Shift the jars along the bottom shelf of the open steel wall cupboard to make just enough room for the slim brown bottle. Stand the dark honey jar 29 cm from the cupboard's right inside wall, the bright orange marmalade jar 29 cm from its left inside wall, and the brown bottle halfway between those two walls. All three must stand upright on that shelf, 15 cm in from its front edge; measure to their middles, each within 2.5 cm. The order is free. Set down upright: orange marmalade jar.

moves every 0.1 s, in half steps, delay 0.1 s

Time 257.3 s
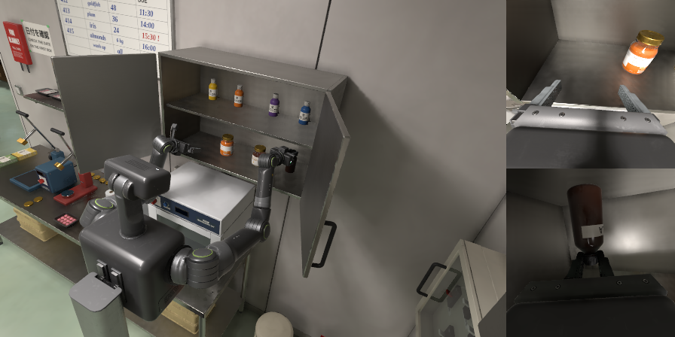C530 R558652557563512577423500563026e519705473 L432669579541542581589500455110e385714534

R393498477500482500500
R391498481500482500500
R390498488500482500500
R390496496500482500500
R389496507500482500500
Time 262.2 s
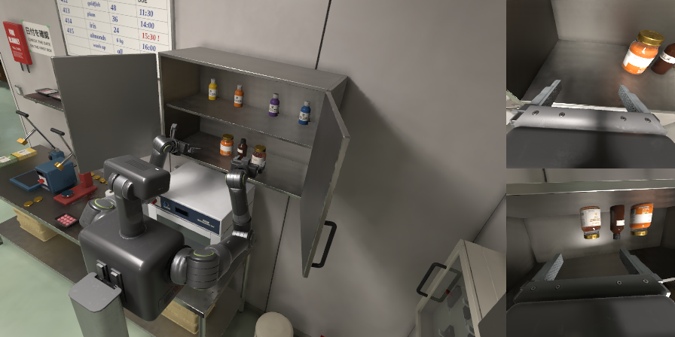C530 R509655533529512595404500529110e506719474 L432669579541542581589500455110e385714534

hold
hold
hold
hold
hold
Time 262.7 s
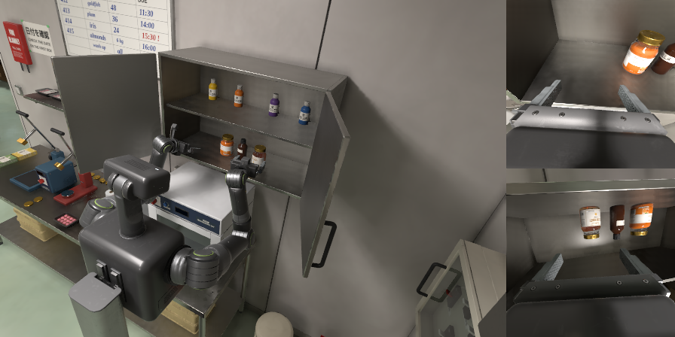C530 R509655533529512595404500529110e506719475 L432669579541542581589500455110e385714534

hold
hold
R500498496
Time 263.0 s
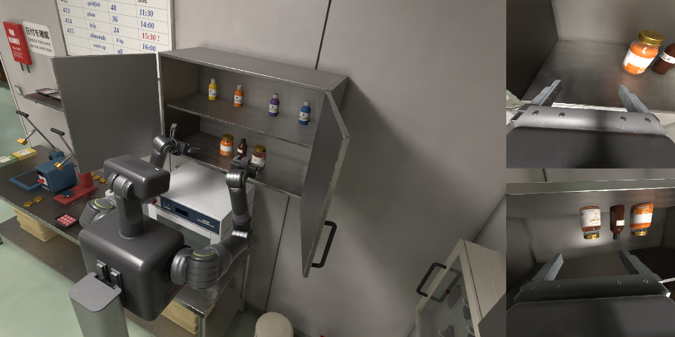C530 R509655533529512595404500529110e506719475 L432669579541542581589500455110e385714534

done
